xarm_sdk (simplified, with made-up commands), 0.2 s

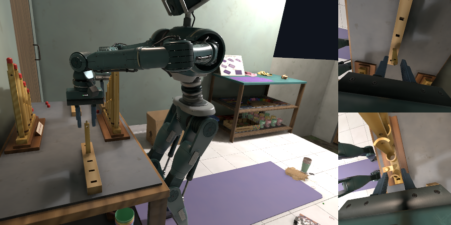R 398 -81 154, 0 34 -94, 100 0 0, 36. L 524 270 151, 0 0 -100, 100 1 0, 34. Base. Camera 563 1011 456, -40 -85 -33, -91 40 8
right.set_servo_cartesian([398.0, -80.6, 154.3, 179.7, -19.7, 90.0])
right.set_gripper_position(282)
left.set_servo_cartesian([524.4, 270.4, 151.3, -179.8, -0.2, 90.3])
left.set_gripper_position(266)
base.move(0.0, 0.0, 0.0)

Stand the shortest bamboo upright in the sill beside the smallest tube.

right.set_servo_cartesian([398.0, -81.6, 155.3, 179.7, -19.7, 90.0])
left.set_servo_cartesian([524.4, 270.4, 137.3, -180.0, -0.2, 90.3])
left.set_gripper_position(3)
base.move(-0.1, 0.2, 0.0)
